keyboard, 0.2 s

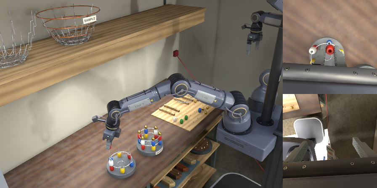R 721 615 1656, 0 100 0, 73 0 69, 110. L -201 848 1012, -23 97 6, 23 0 97, 20. Base. Camera 993, -2 48 87, 100 4 0

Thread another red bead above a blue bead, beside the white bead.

L> a1 s1 x9
